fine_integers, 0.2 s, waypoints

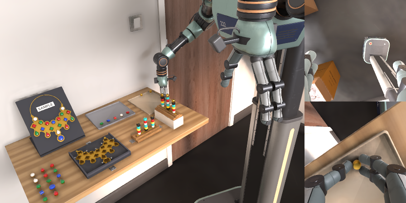R 236 -498 21, -1 0 -100, 16 99 0, 11, tips 0 -14 146, 12 14 147, -12 14 147. L 349 384 496, 0 0 -100, 0 -100 0, 126, tips 0 75 145, 12 -74 147, -12 -74 147. Base. Camera 630 745 739, -22 -84 -49, -95 29 -8
23602,-49761,2136,-2500,-31237,24,1071,0,-1389,14601,1151,1419,14702,-1152,1366,14688,34857,38369,49557,31415,0,-32,12610,0,7514,14545,1152,-7407,14654,-1151,-7407,14654,0,0,0

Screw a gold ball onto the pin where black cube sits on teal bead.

23601,-49757,2114,-2501,-31237,16,78,0,-789,14601,1152,819,14702,-1151,766,14688,34853,38356,49562,31416,-1,-17,12610,0,7514,14545,1151,-7407,14654,-1152,-7407,14654,6,-3,-3
